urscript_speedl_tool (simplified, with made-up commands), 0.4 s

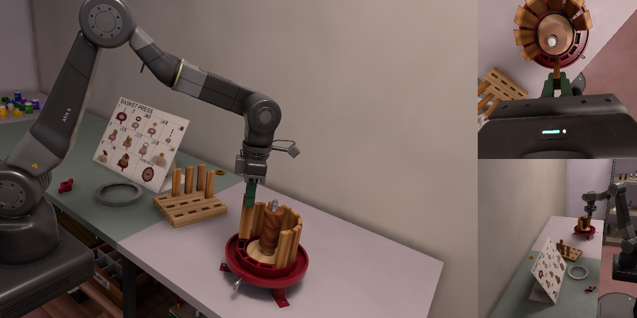R 71 413 757, 0 100 0, 2 0 -100, 11. Base. Camera 643, 4 38 93, 99 -11 0

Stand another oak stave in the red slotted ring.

speedl(in_tool([0.115, 0.135, 0.021, -0.01, 0.01, 0.28]), a=5)
rq_move(255)
set_base([0.000, 0.000, 0.000])
